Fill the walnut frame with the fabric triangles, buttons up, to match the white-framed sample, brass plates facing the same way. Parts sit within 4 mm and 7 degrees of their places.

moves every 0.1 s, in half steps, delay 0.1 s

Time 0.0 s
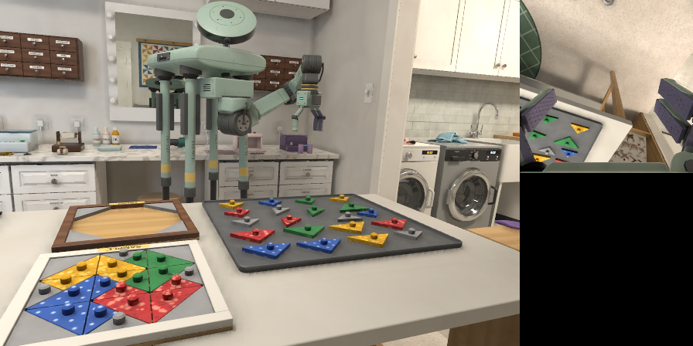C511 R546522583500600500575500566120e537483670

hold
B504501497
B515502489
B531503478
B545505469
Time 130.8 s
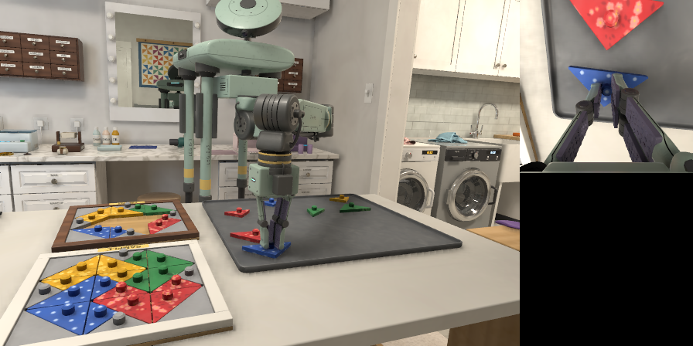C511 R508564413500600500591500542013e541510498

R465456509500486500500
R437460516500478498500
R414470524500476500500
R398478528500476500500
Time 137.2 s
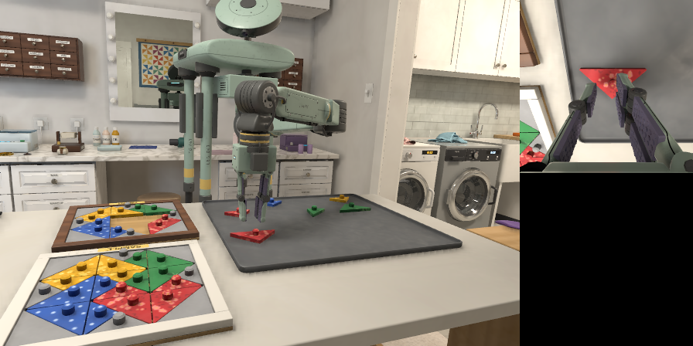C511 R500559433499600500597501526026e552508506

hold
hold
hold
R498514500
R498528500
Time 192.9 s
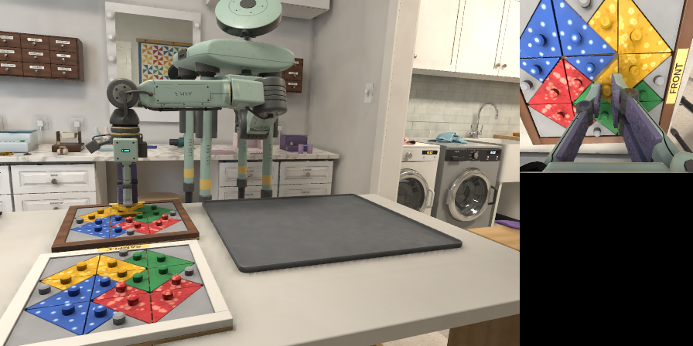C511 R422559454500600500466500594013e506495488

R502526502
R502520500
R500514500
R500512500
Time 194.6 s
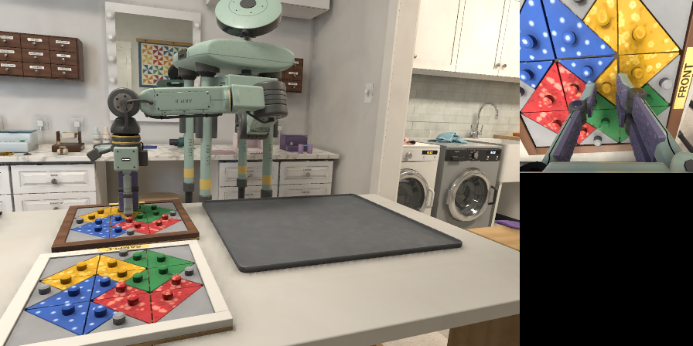C511 R422563454500600500469500595026e506497488

R505428510
R508410517
R511400527
R513400535
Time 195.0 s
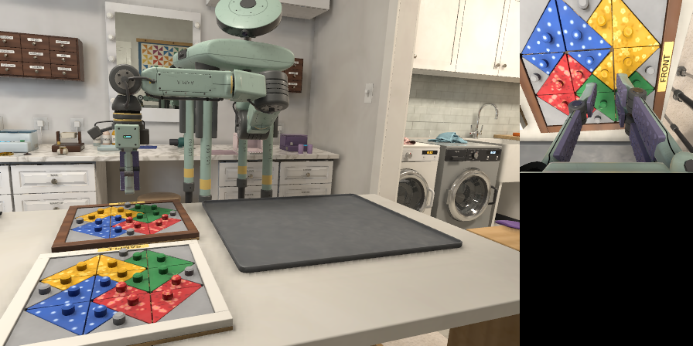C511 R424546457500600500469500595026e508487491

R518408541
R518420542
R516438537e515486511
R513454529e510506499
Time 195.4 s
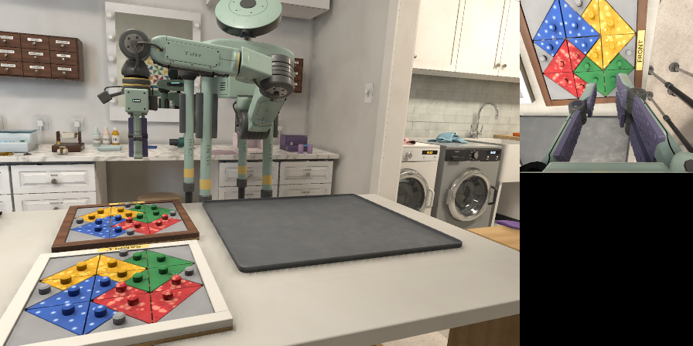C511 R427529464500600499469500595026e511480494

R507476515e506512495
R503492506
hold
hold
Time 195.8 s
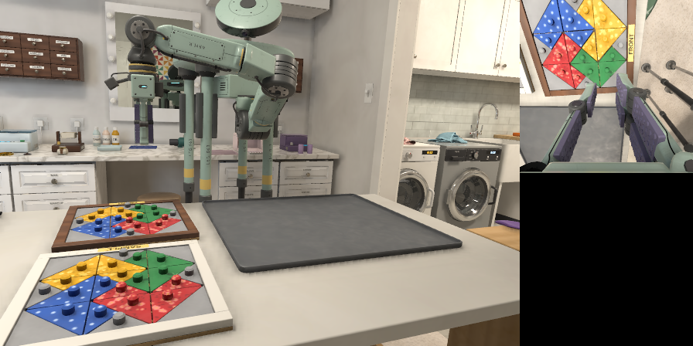C511 R428523468500600500469500595026e513481494

hold
R500500500
hold
hold
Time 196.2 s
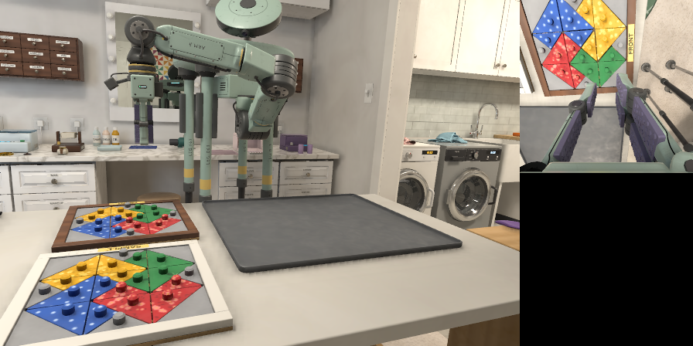C511 R428523468500600500469500595026e512481494

hold
hold
hold
hold
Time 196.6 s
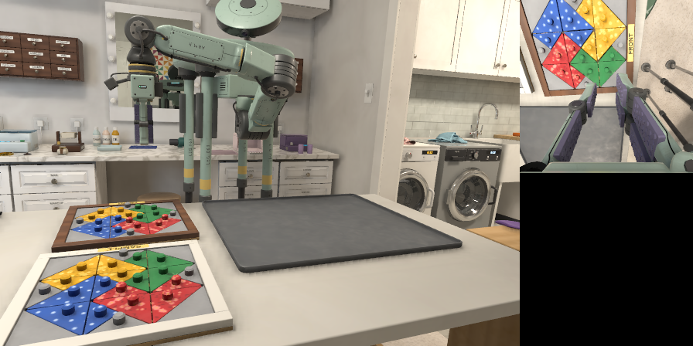C511 R428523468500600500469500595026e512481494

done
